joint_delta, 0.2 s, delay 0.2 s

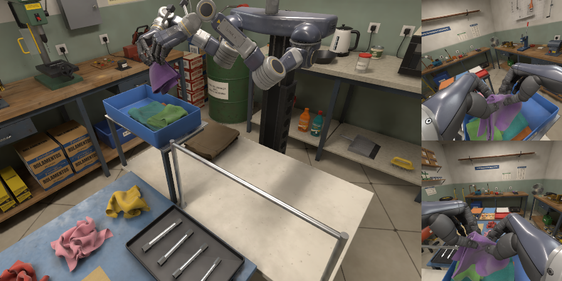R joints -35 95 60 87 -29 -94 -12, 628 -120 550, 30 65 -70, 95 -17 25, 8, tips 11 30 125, 21 51 126, 3 54 127, -14 53 123, -30 53 111. L joints 3 95 -46 64 54 -77 47, 623 -86 563, 14 -47 -87, -95 17 -24, 6, tips 15 -32 125, 16 -54 126, 5 -53 127, -13 -49 123, -28 -49 109. Torso joints 654. Base. Camera 1131 719 845, -55 -60 -58, -71 70 -5

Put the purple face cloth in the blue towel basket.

R498498499500499501501565t505471498i499538500m501535498r501535499l501537498 L499501501500501501501494t504470488i504519493m500511494r500502499 B500500500
